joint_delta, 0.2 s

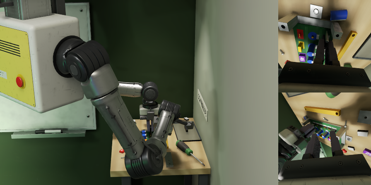R joints 14 20 -26 100 42 -67 -109, 510 -112 95, 38 53 -76, -56 -52 -64, 27. L joints 49 3 -63 55 44 -83 -90, 575 18 45, 0 0 -100, 71 -70 0, 7. Torso joints 512. Base. Camera -758 -1237 884, 67 66 -34, 70 -72 -2

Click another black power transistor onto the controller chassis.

L499494497487494510503493 B500500500
